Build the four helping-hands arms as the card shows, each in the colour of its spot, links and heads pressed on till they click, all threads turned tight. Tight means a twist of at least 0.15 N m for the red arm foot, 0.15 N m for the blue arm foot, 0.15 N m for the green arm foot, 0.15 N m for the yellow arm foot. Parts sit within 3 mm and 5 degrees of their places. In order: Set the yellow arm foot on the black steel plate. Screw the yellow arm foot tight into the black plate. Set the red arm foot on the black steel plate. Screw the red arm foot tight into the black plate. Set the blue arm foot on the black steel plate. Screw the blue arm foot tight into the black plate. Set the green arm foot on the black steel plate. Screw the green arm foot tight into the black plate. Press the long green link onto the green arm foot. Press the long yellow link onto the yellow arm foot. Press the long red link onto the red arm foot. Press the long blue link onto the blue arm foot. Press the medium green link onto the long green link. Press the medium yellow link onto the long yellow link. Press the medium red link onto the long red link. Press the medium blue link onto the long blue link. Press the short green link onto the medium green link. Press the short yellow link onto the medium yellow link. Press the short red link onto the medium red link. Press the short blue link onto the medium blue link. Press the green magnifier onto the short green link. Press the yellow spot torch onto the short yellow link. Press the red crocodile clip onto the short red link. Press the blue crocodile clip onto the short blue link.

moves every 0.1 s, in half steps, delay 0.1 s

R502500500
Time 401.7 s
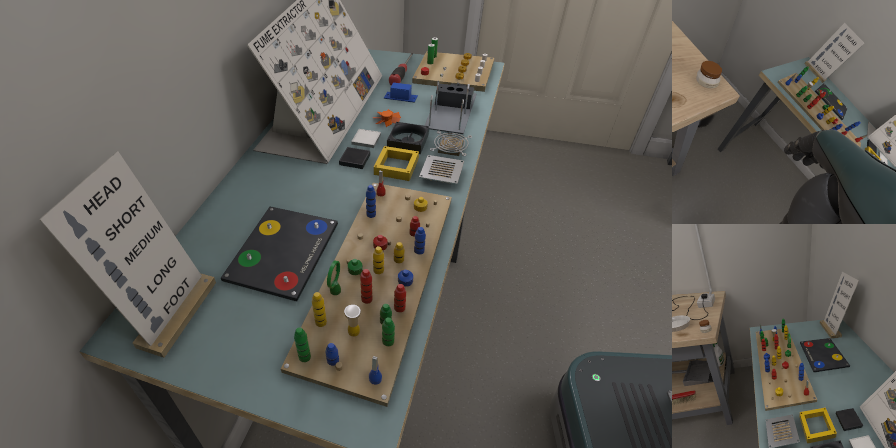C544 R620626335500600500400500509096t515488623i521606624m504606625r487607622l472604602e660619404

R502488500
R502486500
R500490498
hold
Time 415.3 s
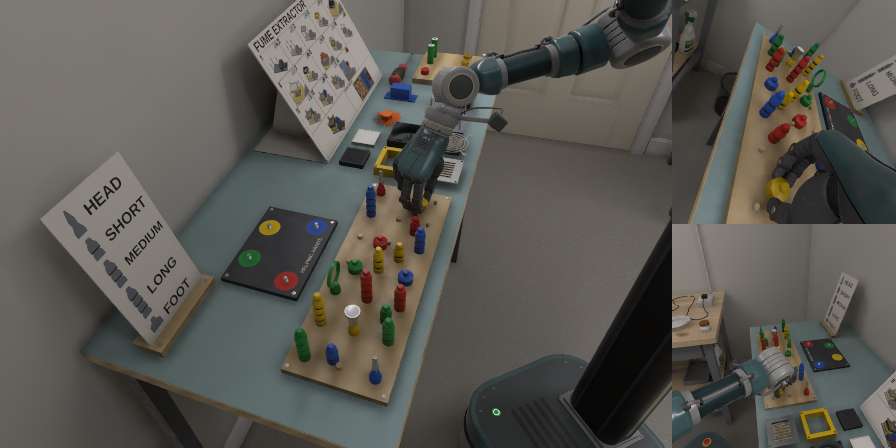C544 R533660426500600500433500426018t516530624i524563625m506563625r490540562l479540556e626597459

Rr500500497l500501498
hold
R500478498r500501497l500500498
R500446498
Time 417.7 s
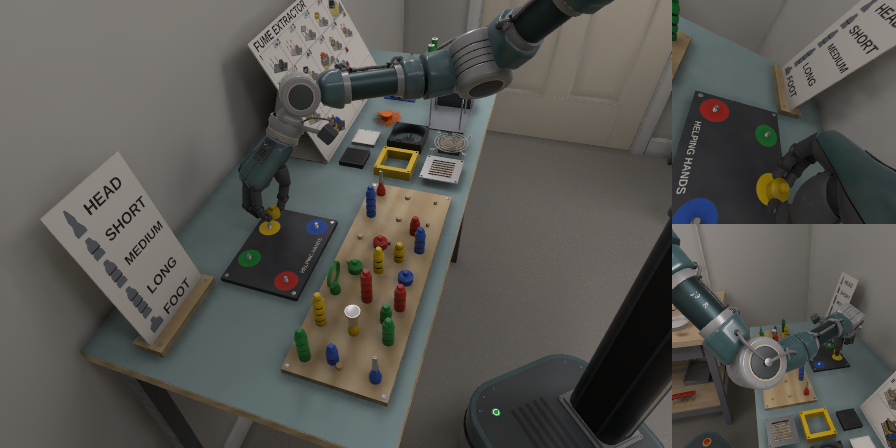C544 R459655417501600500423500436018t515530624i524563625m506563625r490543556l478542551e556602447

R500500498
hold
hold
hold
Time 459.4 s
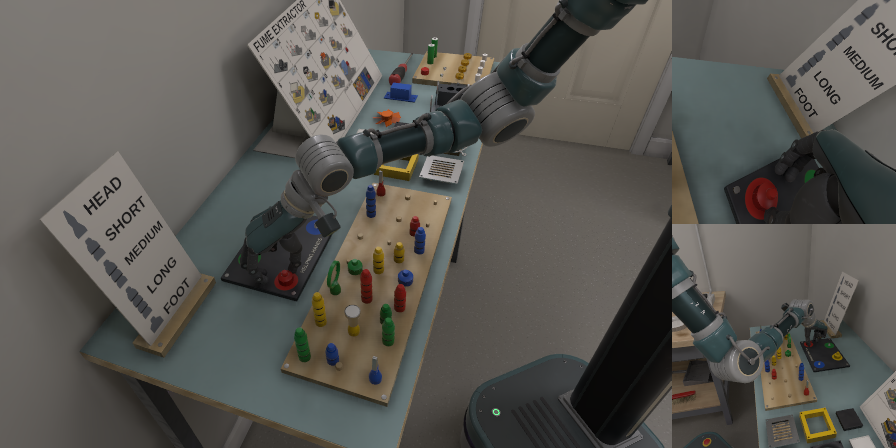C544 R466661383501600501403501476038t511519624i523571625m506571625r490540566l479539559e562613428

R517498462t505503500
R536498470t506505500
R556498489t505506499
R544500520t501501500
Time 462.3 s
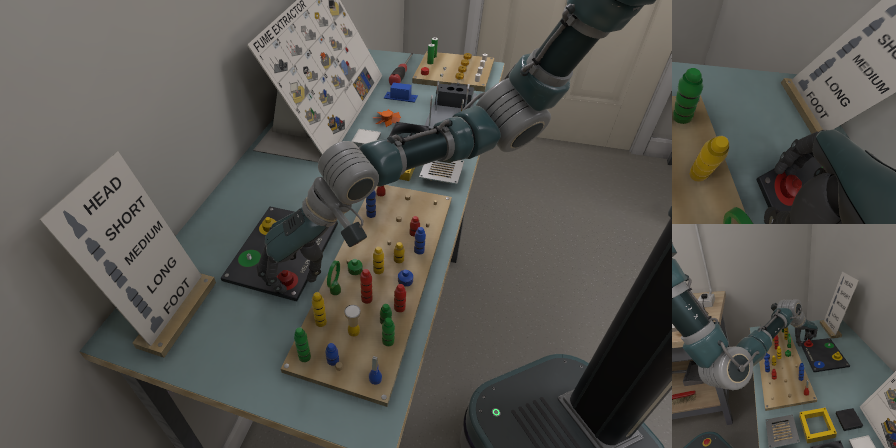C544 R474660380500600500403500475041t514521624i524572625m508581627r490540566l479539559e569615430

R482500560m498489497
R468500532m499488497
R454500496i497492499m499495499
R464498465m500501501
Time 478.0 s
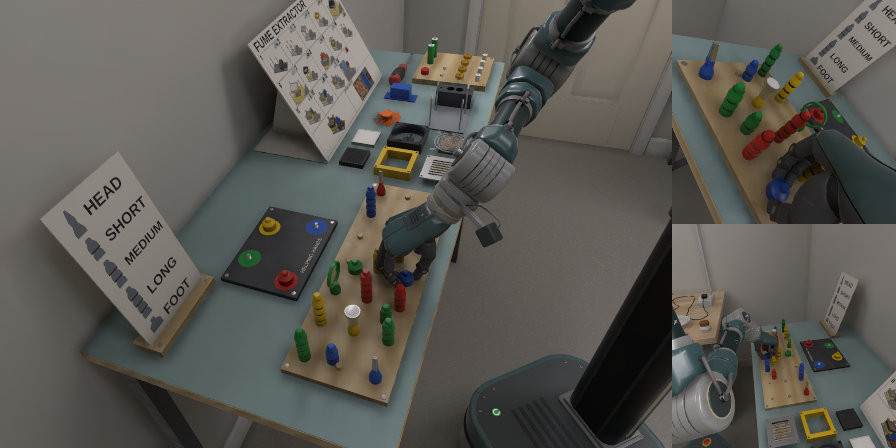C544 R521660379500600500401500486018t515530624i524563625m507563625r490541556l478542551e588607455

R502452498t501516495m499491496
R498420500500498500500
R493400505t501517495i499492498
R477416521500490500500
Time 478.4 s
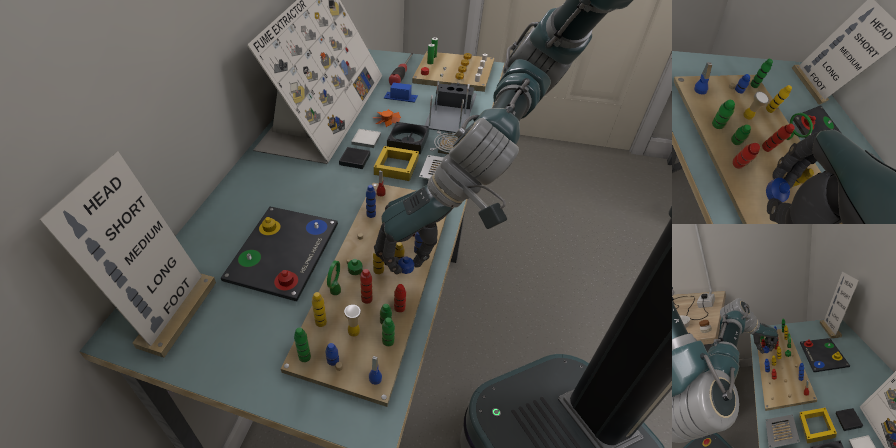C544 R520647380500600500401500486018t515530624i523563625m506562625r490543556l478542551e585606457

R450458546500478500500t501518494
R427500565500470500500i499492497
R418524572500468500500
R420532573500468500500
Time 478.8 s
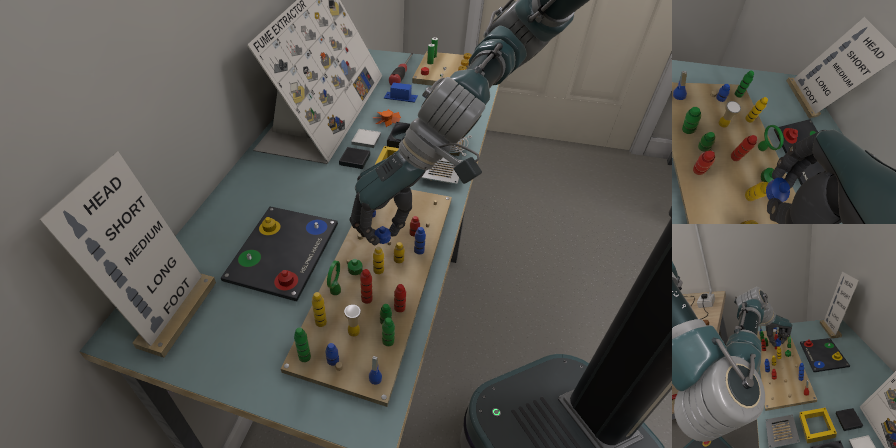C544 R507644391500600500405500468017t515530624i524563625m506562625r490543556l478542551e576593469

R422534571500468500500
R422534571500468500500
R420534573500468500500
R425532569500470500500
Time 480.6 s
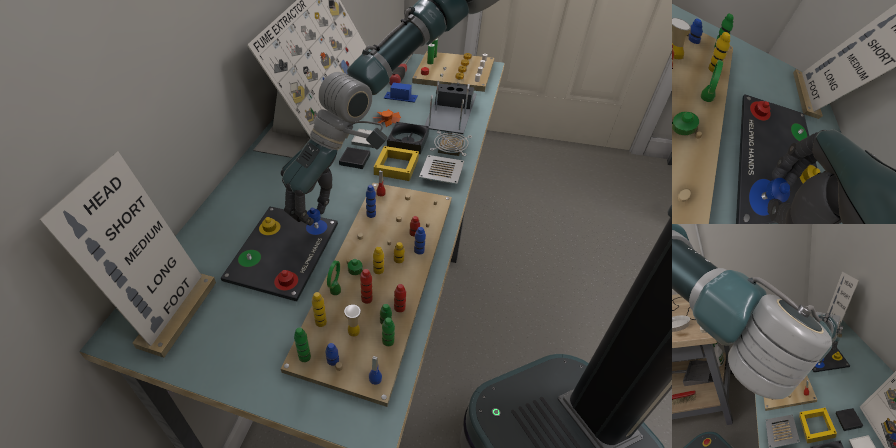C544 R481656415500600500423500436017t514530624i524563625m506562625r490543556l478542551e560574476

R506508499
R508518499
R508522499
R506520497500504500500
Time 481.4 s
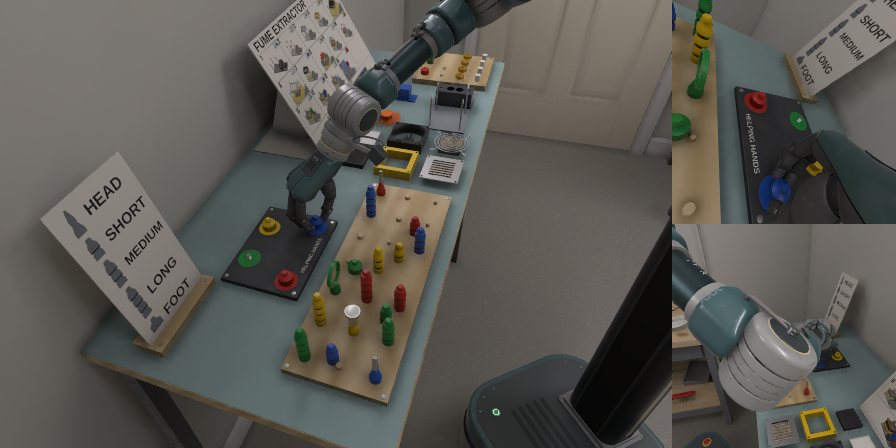C544 R482660415500600500409500459017t513530624i524562624m506563625r490543556l478542551e565583473

R504502499500540502500
hold
hold
hold
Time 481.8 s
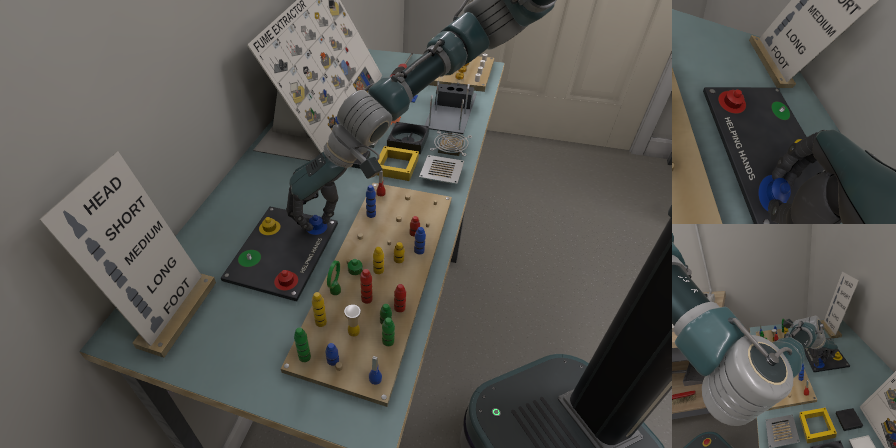C544 R482660415500600500403500475019t513529624i524563625m507564625r490543556l478542551e569589470

Rt502509498i499496499m500495498
Rt499500500i500499500m500499500
Rt500499500i500501500m500501500
Rt500499500i500502500m500501500
Rt500498500i500502500m500502500
Rt500497500i500503500m500503500
R504500499500502500500t501493500i500508500m500508500r500500503l500498503
R502498498m500508500r500499504l500499503
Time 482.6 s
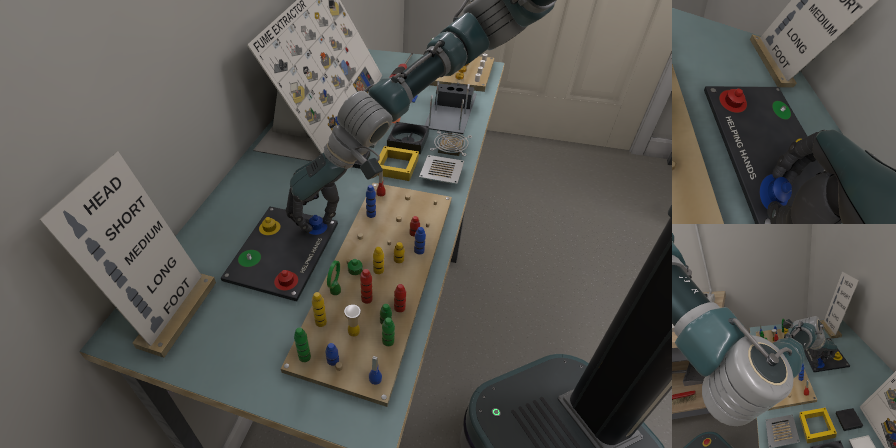C544 R482661415500600500403500475025t513526624i524566625m507567625r490543556l478542551e569589470

R502498498500500500500t502496500i499504501m500505500r500498507l501498506
Rt501499500m499501500l501499503
R502498500r499500504l500500502
R504496501r500500502l500500502
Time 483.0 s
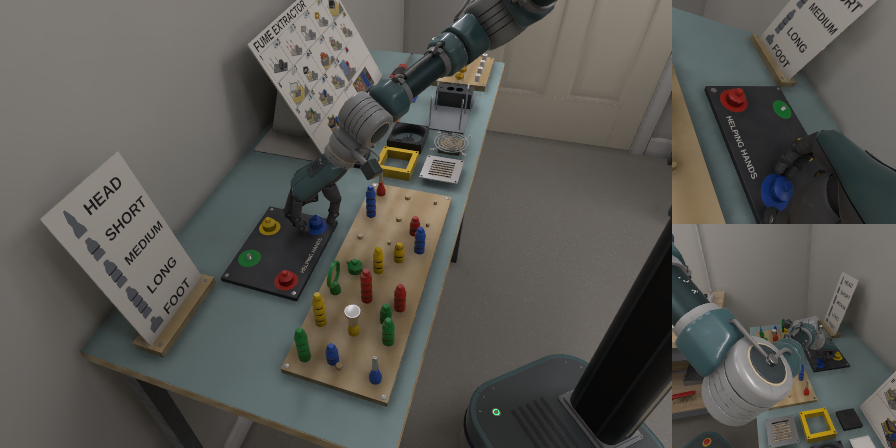C544 R482661415500600500403500476036t515521624i524572626m506573625r490541563l479540556e569589470

R513494490i500501500r500500502
R532496472
R533498478r500499501l500500501
R517500510r500499501l500500501
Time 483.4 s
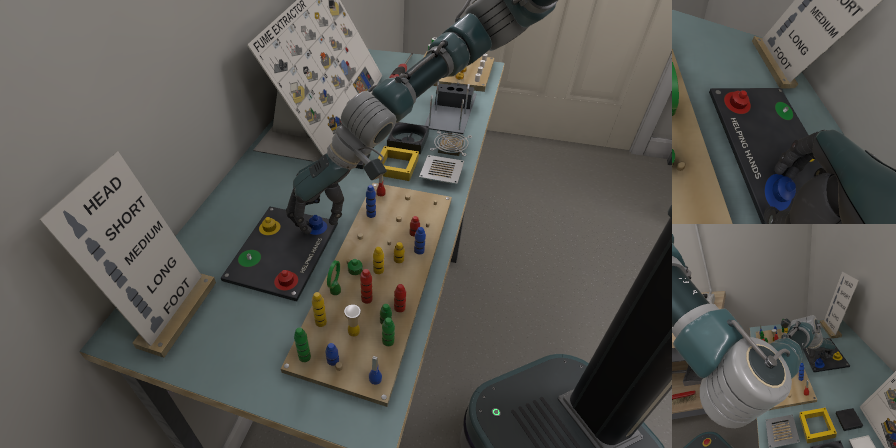C544 R485660412500600500403500476038t515521624i523572626m506576626r490541565l478540558e572590470

R499500542m501495499
R491500557m500492499
R478502544m499490499l501499501
R458502511i499494499m499493499
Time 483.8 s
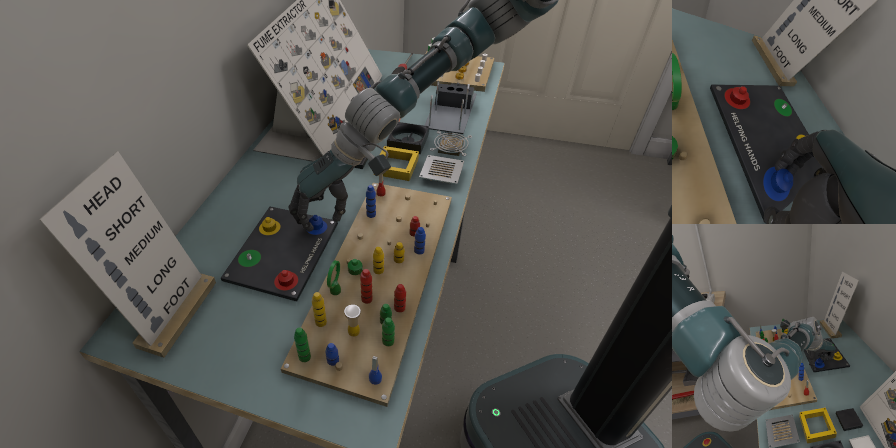C544 R484660419500600500403500475040t515521624i525578626m507573626r490540566l478540559e571585473

R459500477i499493499m500500499
R479498461i500498500m500502500
R503498462
R511498461i500501500
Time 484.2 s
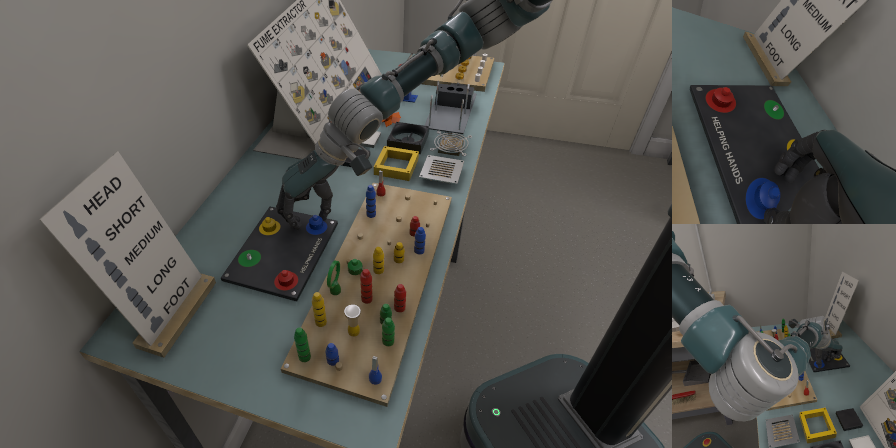C544 R478661415500600500403500476038t512519625i524571626m506571625r490540566l479539560e567590468

R526498467t505504500m500501500
R549498478t505505500
R552498505
R528498532t500501500
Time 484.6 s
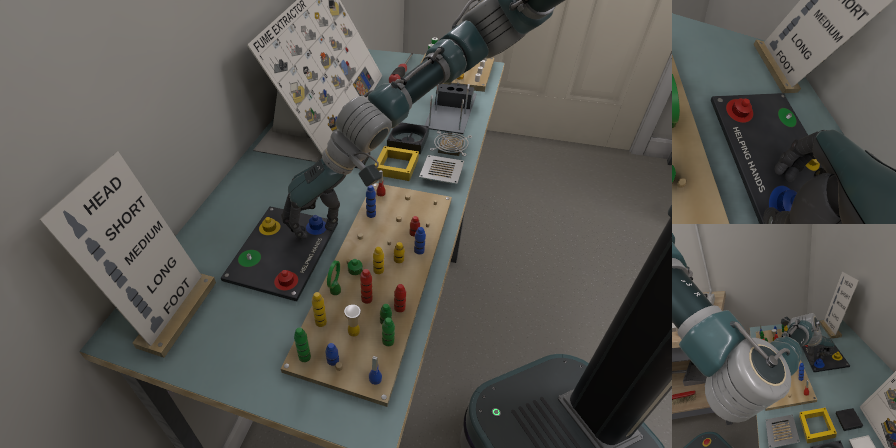C544 R485661410500600500403500476036t516521625i524572625m506572625r490540566l479539560e571591469

R500498550t499500500
R488500561m499494499
R477500541m499491498
R460500511m500494499
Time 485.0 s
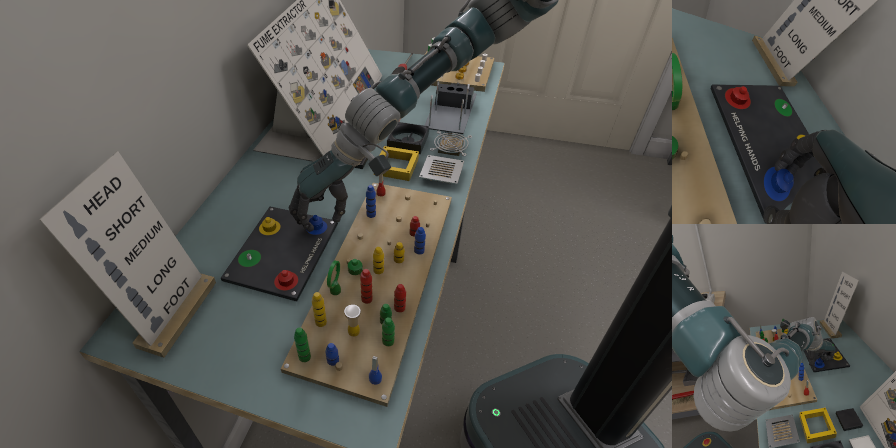C544 R484660419500600500403500475039t515522625i525578626m506574625r490540566l479539560e571585473

R459500477i499494499m500499500
R479498461i500499500m500501501
R501498460
R511498459m500501500
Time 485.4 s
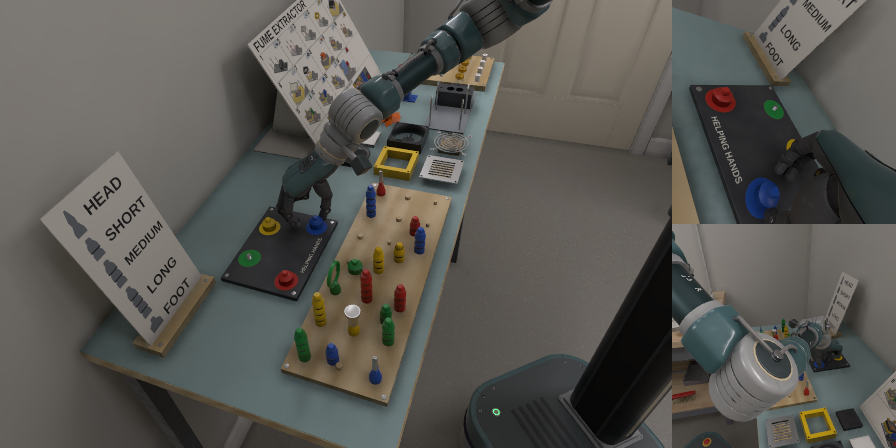C544 R478661416500600500403500476038t511519625i524572625m506572625r490540566l479539560e567590468

R526498467t505504500
R549498478t505505499
R554498505
R528498532t500501500
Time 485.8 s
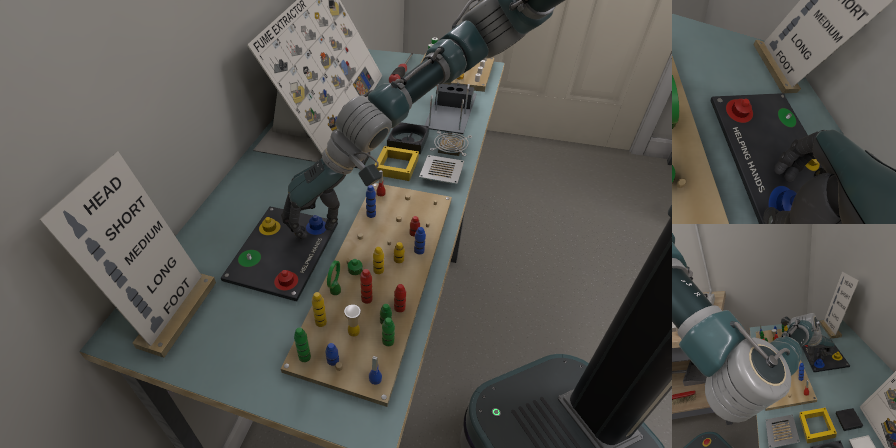C544 R485661410500600500403500476035t516522624i524572625m506572625r490540566l479539560e571591469

R500498550t499499500e498462530
R488502561
R476502543m498491498
R461500509m499494498
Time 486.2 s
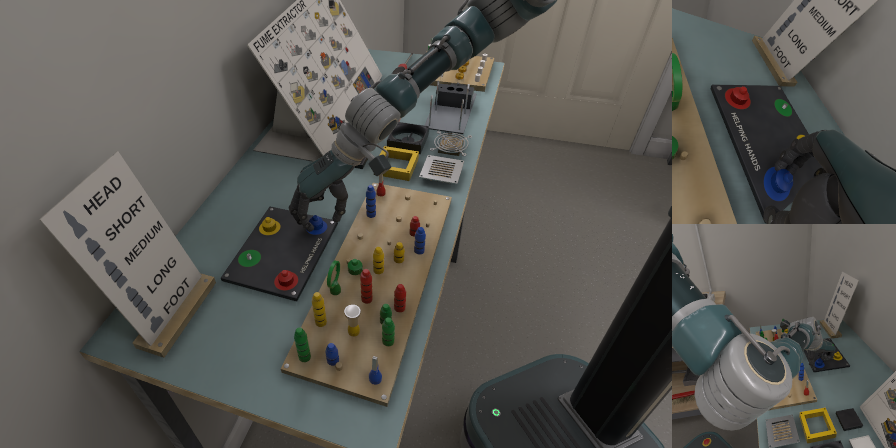C544 R484660418500600499403500475040t515521624i525578626m507574626r490540566l479539560e570585473

R459498477i498494499m500499500
R479498461i500499500
R501500460
R511498461m500501500
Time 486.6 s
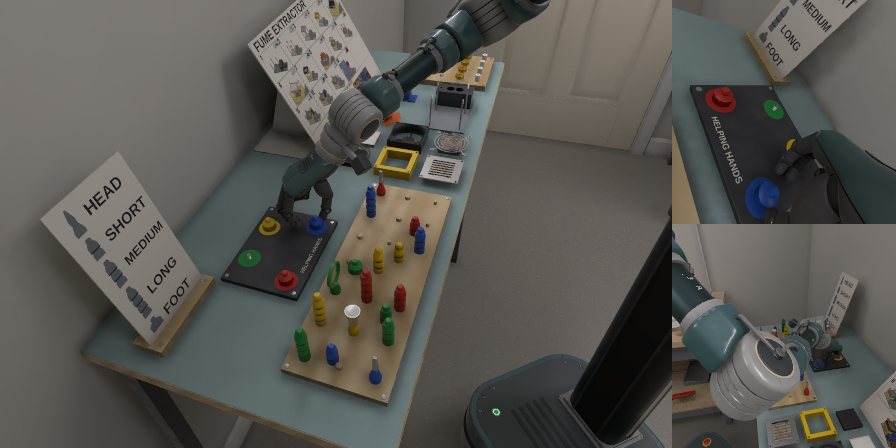C544 R478661415500600500403500476038t512519624i524572625m506572625r490540566l479539560e566589469

R526498467t504504500
R549498478t505506500
R554500505t502503500
R528498532t500501500
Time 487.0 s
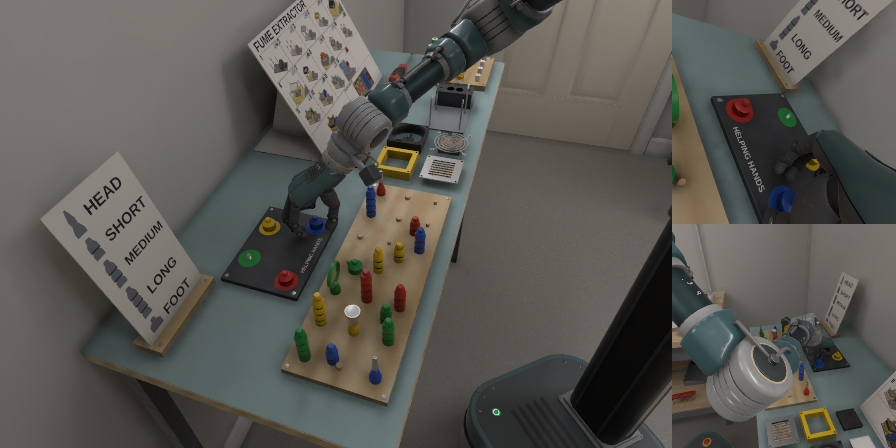C544 R485661410500600500403500475036t516522624i524572626m506572625r490540566l479539560e571590469

R500498550t499499500
R488500561m499494499
R476500543m498490498
R459500509i498494499
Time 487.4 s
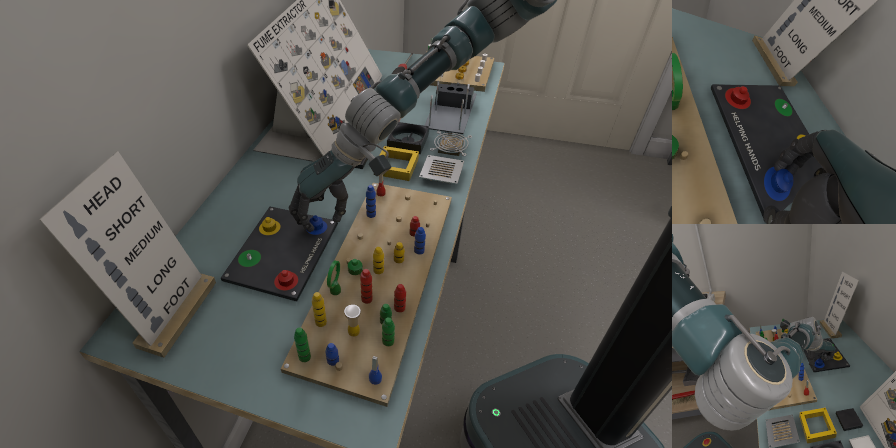C544 R484660418500600499403500475040t515521624i526579626m506574625r490540566l479539560e570585473

R456498484i498494499m500499500
R474498481m500501500
Ri500501500
Ri500501500m500501500
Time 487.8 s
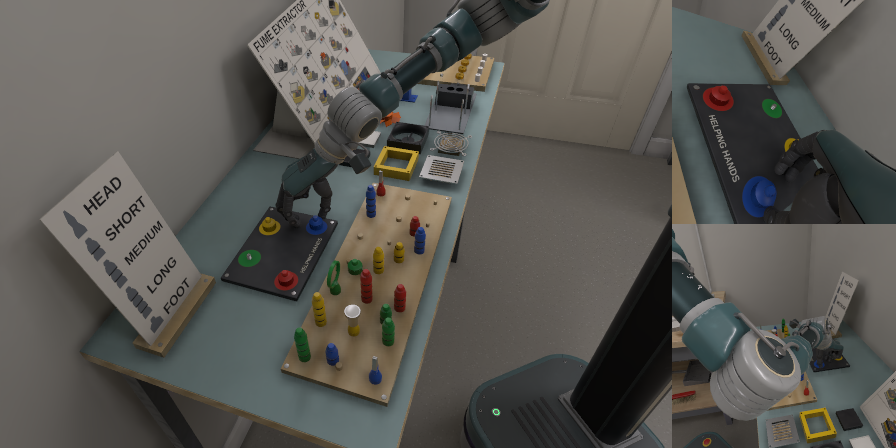C544 R477661417500600500403500476036t515521624i523571625m506571625r490540566l479539560e566587470

hold
R502498500
hold
R500498500
R500498502
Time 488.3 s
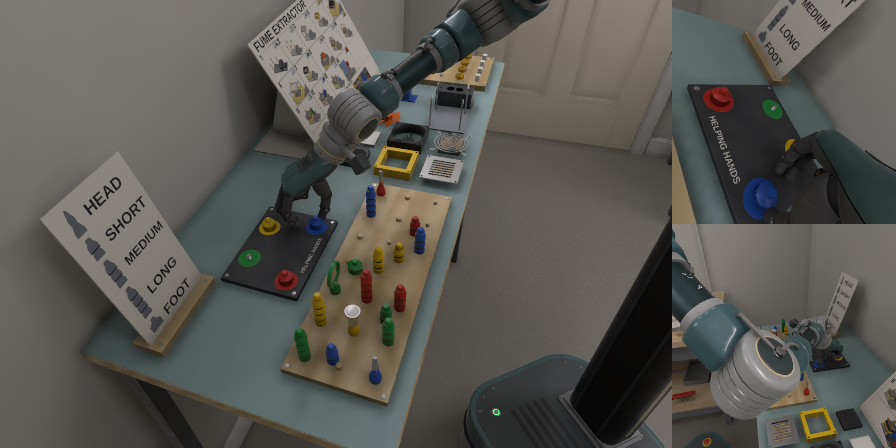C544 R478661418500600500403500476036t515521624i523572625m506572625r490540566l479539560e566587470

hold
hold
hold
R506498485
R510498469
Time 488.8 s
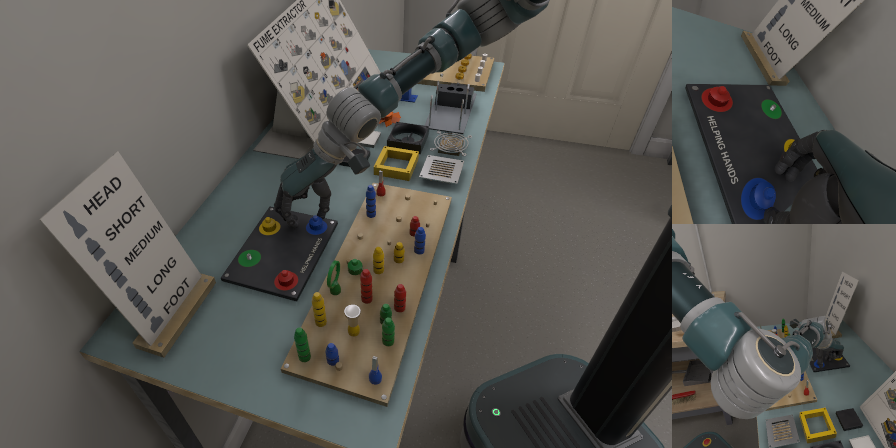C544 R477660417500600500403500476036t514521624i523572625m506572625r490540566l479539560e566588470

R513500459
R517500460t504502500
R536498470t505505500
R554498489t504505500
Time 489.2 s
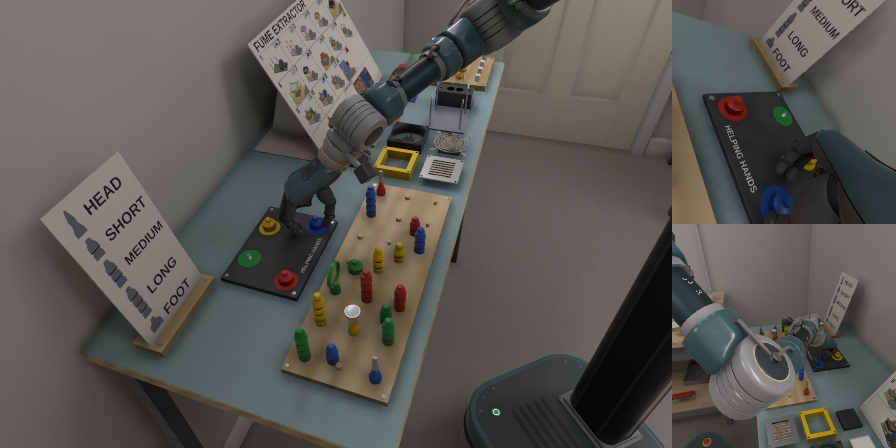C544 R481660410500600500403500475037t515520624i523572625m506572625r490540566l479539560e568591468

R544500520t501501500
R515498542
R493500556t499499500
R483500556m499491499
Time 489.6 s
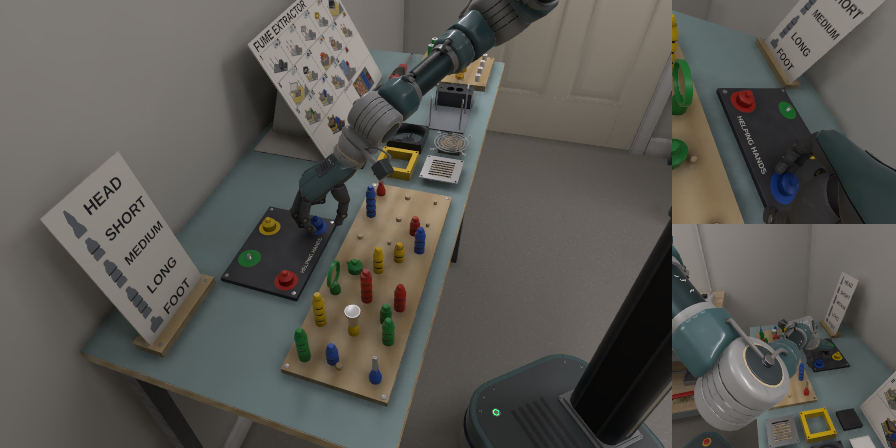C544 R485660416500600499403499475041t516521624i524576626m507578626r490540566l479539560e571586472

R468500528m499491499
R455500490i499493500m500498500
R466498463i500497500m500501500
R491498461i500499500
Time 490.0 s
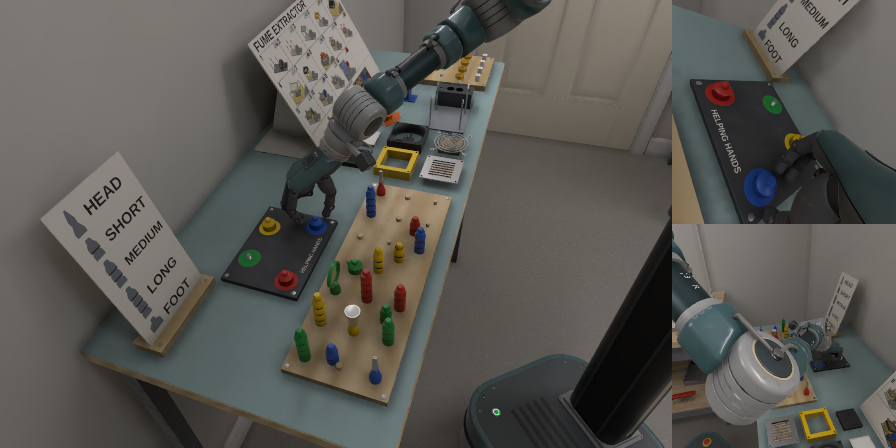C544 R478661417500600500403500476035t515521624i524572626m506571625r490540566l479539560e566588470

R509498463i500501500
R517498462t503503500i500501500
R538498471t505505500
R556498489t504506500e528490520
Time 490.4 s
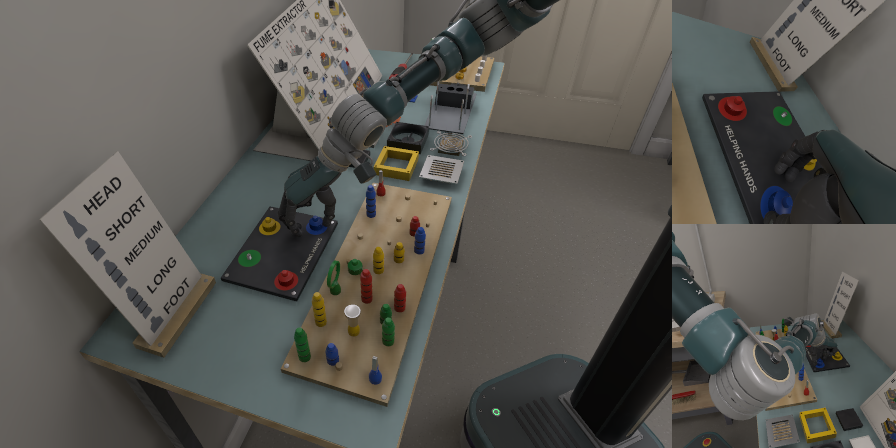C544 R481660410500600500403500475037t515520624i524572625m506572625r490540566l479539560e568591467

R544500520t501501500
R513498544t499500500
R491500557t499499500
R485500557m499492498
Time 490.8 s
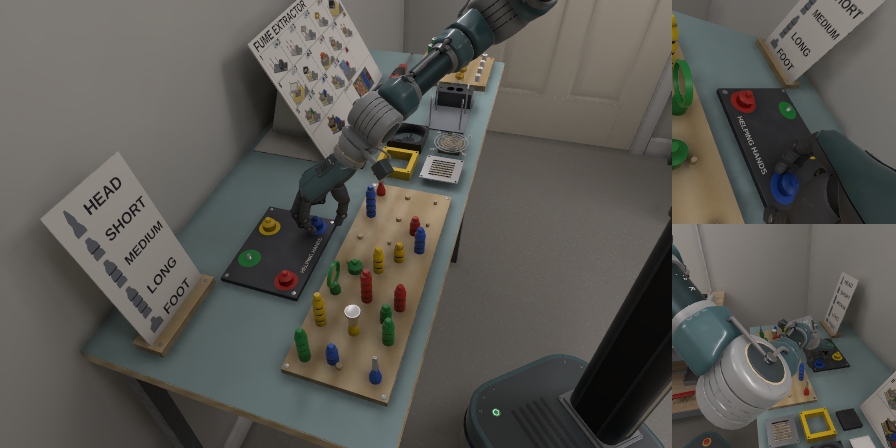C544 R485660416500600499403499475040t515522625i525576626m507578627r490540566l479539560e570586473

R468500526m499492498
R455500490i499493499m500498500
R464498465
R491498461i500499500m500501501
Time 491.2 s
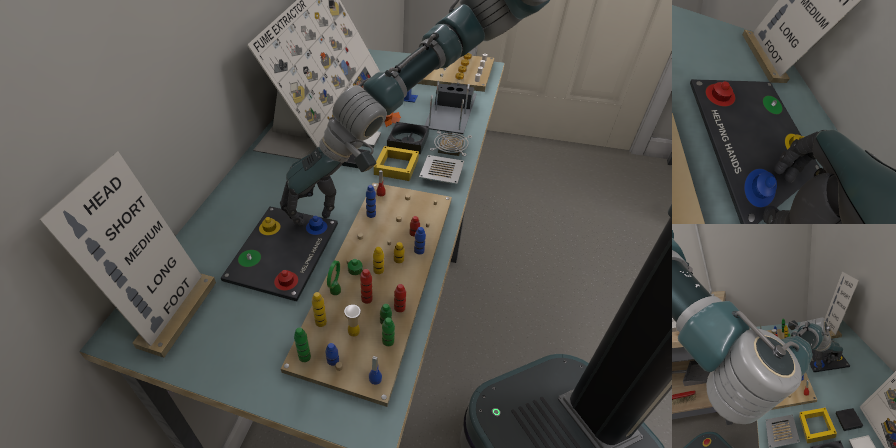C544 R478661417500600500403500476035t515521625i524572625m506571625r490540566l479539560e566587470

R509498463m500501500
R517498462i500501500
R538498471t506505500
R556498489
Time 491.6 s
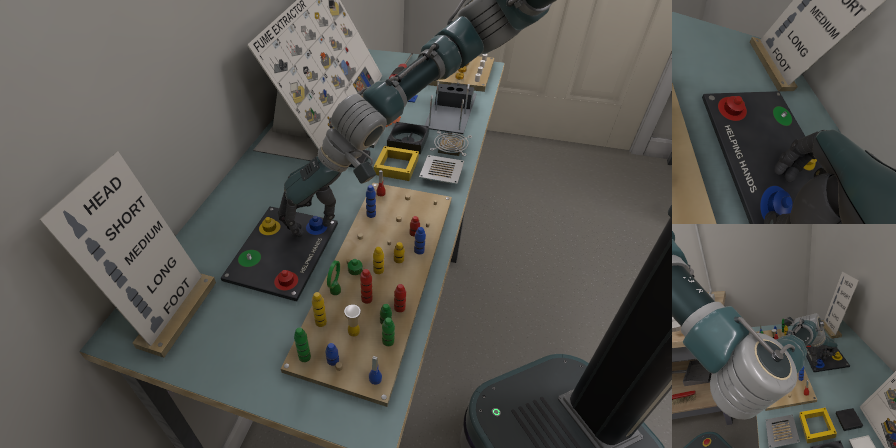C544 R481661410500600500403500475037t515520625i524572625m506572625r490540566l479539560e567590468

R542498519t501501500
R513498544t499500500
R493500558
R485502557m499492498
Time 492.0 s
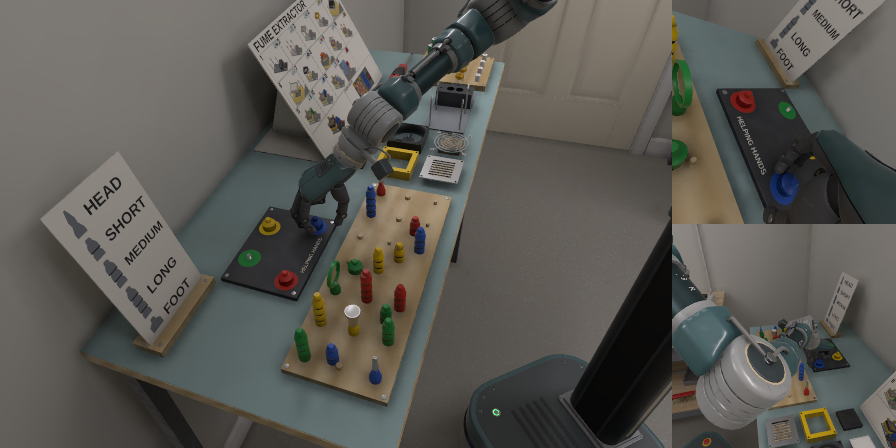C544 R485660416500600499403499475040t515522625i525576626m507578626r490540566l479539560e570586473

R468500526i499496500m499492498
R455500490i498492500m500498500
R466498465i499497500
R491498461m500501501
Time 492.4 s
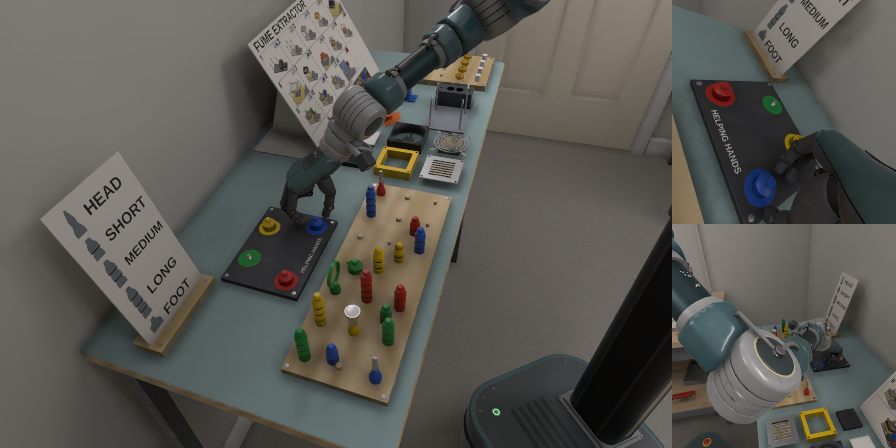C544 R478661417500600500403500476035t515521625i523571626m506571625r490540566l479539560e566587470

R509498463i500501500m500501500
R517498462
R538498471t506505500
R554498489
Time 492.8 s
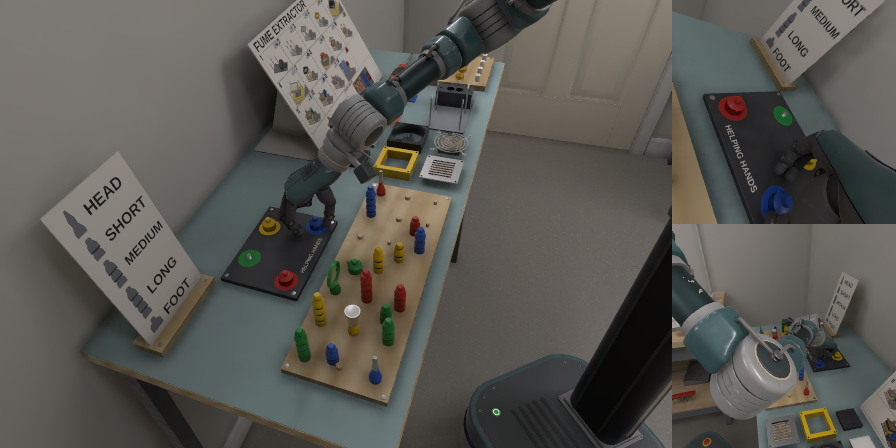C544 R481661410500600500403500475037t515521625i523572626m506572625r490540566l479539560e567590468

R542498519t501501500
R513498544
R493500558
R485500557t499499500m498492499e487464523
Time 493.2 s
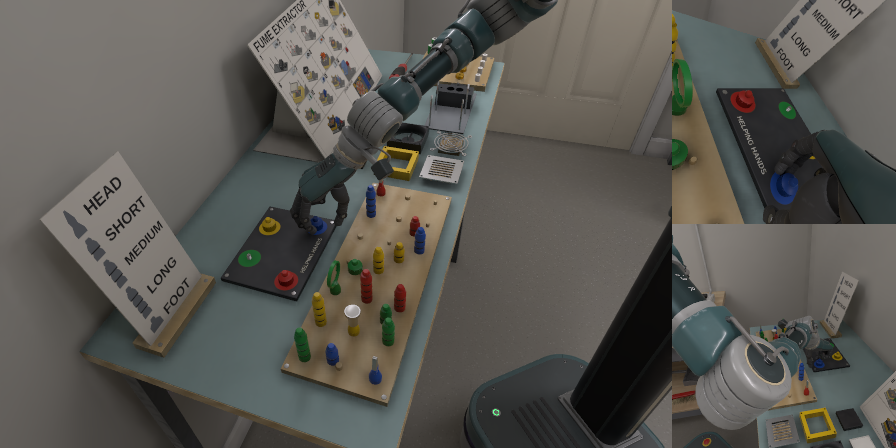C544 R485660417500600499403500475040t516522625i525578626m507576626r490540566l479539560e570586473

R468500526i499496499m499492498
R454500494i499493499m500498500
R462498479
Rm500501500
